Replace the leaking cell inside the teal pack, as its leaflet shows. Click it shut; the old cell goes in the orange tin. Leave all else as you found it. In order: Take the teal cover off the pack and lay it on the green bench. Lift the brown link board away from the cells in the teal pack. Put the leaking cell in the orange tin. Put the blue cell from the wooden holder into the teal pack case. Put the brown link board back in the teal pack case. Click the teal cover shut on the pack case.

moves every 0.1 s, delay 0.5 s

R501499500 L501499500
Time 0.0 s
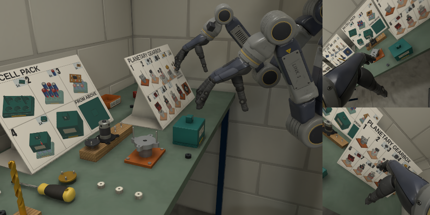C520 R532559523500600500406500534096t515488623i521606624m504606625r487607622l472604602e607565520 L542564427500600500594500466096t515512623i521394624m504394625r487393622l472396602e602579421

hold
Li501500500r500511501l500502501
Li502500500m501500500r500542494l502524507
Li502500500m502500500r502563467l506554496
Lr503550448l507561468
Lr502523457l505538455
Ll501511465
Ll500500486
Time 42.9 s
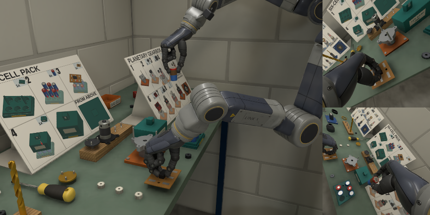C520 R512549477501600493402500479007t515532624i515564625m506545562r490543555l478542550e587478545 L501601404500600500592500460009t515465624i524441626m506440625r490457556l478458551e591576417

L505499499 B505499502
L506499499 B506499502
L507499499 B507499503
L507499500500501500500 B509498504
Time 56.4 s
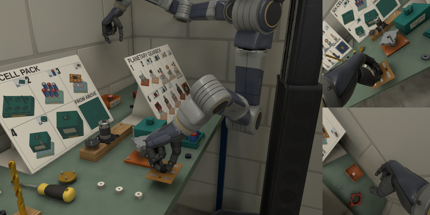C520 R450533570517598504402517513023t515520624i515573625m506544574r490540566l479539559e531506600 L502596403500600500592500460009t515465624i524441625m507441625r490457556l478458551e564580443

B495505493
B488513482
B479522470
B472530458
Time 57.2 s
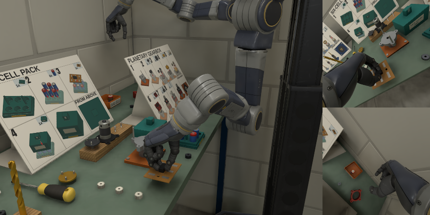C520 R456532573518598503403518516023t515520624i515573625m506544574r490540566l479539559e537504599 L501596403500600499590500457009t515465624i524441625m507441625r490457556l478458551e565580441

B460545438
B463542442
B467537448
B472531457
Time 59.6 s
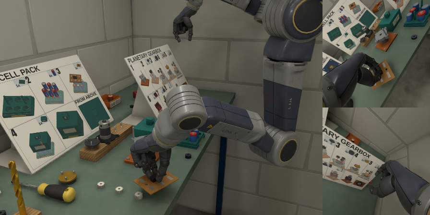C520 R529535571514599496417514554024t515520624i515574625m506544574r490540566l479539559e616507557 L496596394500600500564500423009t515465624i524441625m507441625r490457556l478458551e570580401

R508536526500497506500e509524494
R501540522499498504500e499520494
R494543517e491516494
R490543512499500501500
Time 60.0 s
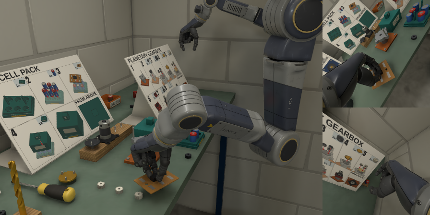C520 R536549585505600496413506549024t515520624i515574625m506544574r490540566l479539559e628519557 L496596394500600500564500423009t515465624i524441625m507441625r490457556l478458551e570580401

R489541508
R491538506500501501500
R496530503 Lt502485495i499507497m499508496
R500521500
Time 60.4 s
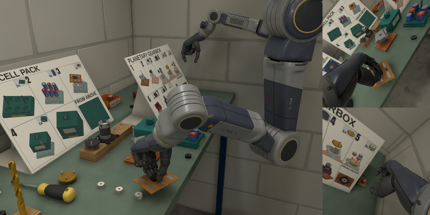C520 R539566597497600494411500546024t515520624i515574625m506544574r490540566l479539559e632529555 L497596394500600500564500423009t515465624i524441625m507441625r490457556l478458551e570580401

R500510499
R500502499500500500500
R501499499
hold
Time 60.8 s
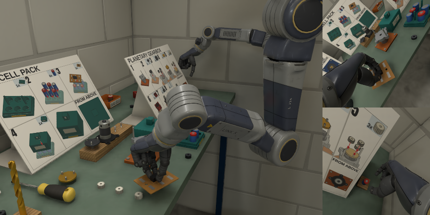C520 R534585601497600493411500546024t515520624i515574625m506544574r490540566l479539559e625537551 L496596394500600500564500423009t515465624i524441625m506441625r490457556l478458551e570580401

hold
hold
hold
R495504495t500503500i500498500
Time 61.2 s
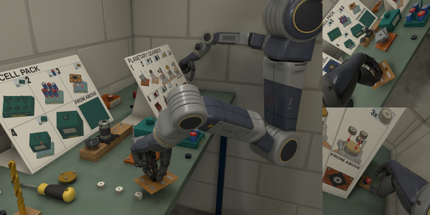C520 R534588601497600493411500546024t515520624i515574625m506544574r490540566l479539559e624538550 L496596394500600500564500423009t515465624i525441625m506441625r490457556l478458551e570580401

R491511492t500508499i500493499m500500499r500501498l500500499
R493517494t500503500i500498500m499500500r500501500l500499500
R498520498t500499500m500500501
R501518499m500500501r500500501l500500501
R501513499e498502498
R501506499
R501501500
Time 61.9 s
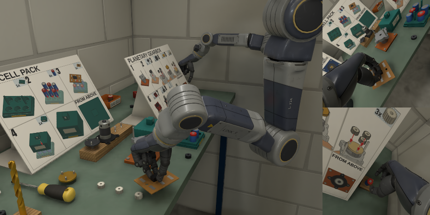C520 R532591599497600493411500546020t515523624i515572625m506544574r490540566l479539559e623539550 L496596394500600500564500423009t515465624i525441625m506441625r490457556l478458551e570580401

hold
hold
Rt500504500i500497500
Rt500505500i500496500 Li498507498m499507497
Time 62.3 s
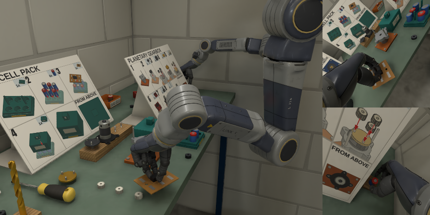C520 R531599599497600493411500546021t515522624i515572625m506544574r490541566l479539560e621541548 L496596394500600500564500423009t515465624i525441625m506441625r490457556l478458551e570580401

Rt500505500
Rt500504500i500496500
Rt500504500i500496500
Rt500504500i500496500
Rt500504500i500496500
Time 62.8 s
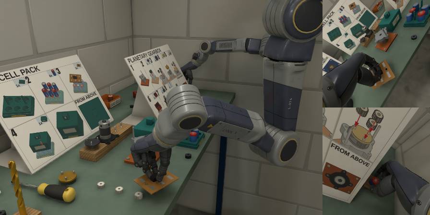C520 R531599599497600493411500546017t515525624i516570625m506544574r490541566l479539560e621541548 L496596394500600500564500423009t515465624i525441625m506441625r490457556l478458551e570580401

Rt500499500i500496500
Rt500503499i500497499l500500499
Rt501509497i501492497m500500497r500500498l500500498
Rt501515496i501488496r500500497l501500497
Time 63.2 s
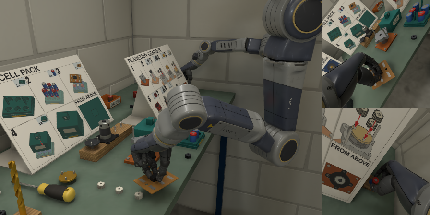C520 R531599599497600493411500546011t515529624i516566625m506544574r490541566l479539560e621541548 L496596394500600500564500423009t515465624i524441625m505441625r490457556l478458551e570580401

Ri502488496m500500497
Rt501514496m500500497r500500497l501501497
Ri502488496m500500497r500500497
Rm500500497l500500498
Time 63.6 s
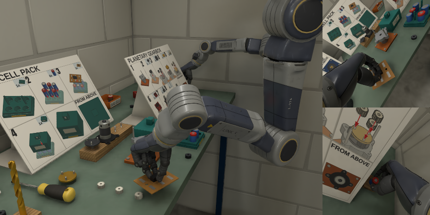C520 R531599599497600493411500546009t515530624i516563625m506544574r490541566l479539559e621541548 L496596394500600500564500423009t515465624i524441625m505441625r490457556l478458551e570580401

Rm500500497r500500497l500500498
hold
R501498499m500500497r500500497l500501498
R501493499
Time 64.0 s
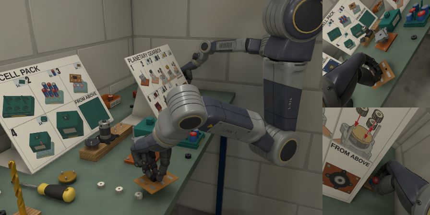C520 R531599599497600493411500546008t515531624i516563625m506544570r490541562l479540556e621541548 L496596394500600500564500423009t515465624i524441625m505441625r490457556l478458551e570580401

R501487499m500500497r499501498l500501498 Lt501485495i499508497m500506497
R501483499
R501478499
R502469499m500501499r500501499l500501499
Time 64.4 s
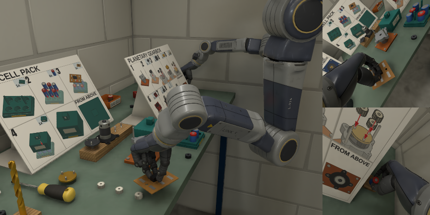C520 R531599599497600493411500546008t515531624i516563625m507544567r491540559l479540554e621541548 L496596394500600500564500423009t515465624i524441625m505441625r490457556l478458551e570580401

R506462497
R522469489e528495505
R538481481e543505500
R544492473500499500500e547514492
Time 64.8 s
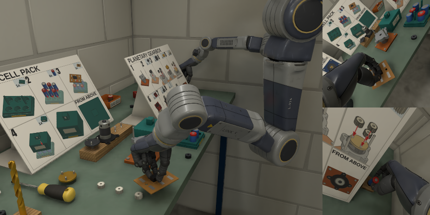C520 R532594599497600493411500546008t515531624i515563625m507544564r490541557l478541552e622540549 L496596394500600500564500423009t515465624i524441625m505441625r490457556l478458551e570580401

R539498466500498500500e543517487
R525501457499495500500e531516486
R511501450499491500500e519513488
R503500446499490499500e512511490
